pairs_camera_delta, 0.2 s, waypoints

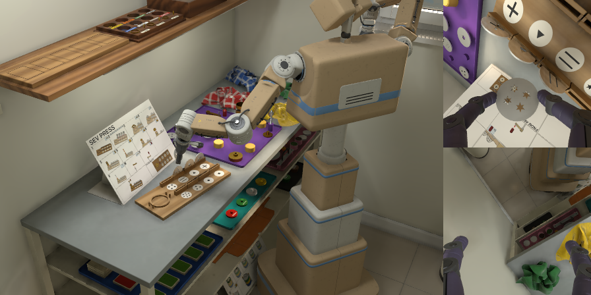R 705 -441 2502, 1 85 53, -92 21 -33, 126, tips 0 -74 146, 0 74 147. L -184 28 2153, -20 41 89, -8 90 -44, 51, tips 0 34 146, 0 -34 146. Base. Camera 1285, 0 -85 -53

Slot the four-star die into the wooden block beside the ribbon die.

R: position x=+0 y=+0 z=+0 rotation rx=+0.1 ry=+0.0 rz=+0.0 | L: position x=-34 y=+62 z=-59 rotation rx=-8.7 ry=+9.5 rz=+25.0 grip=-15 thumb thumb_x=+0 thumb_y=-10 thumb_z=-2 index index_x=+0 index_y=+14 index_z=-3 | base forward=+0 left=+0 turn_left=-0.1
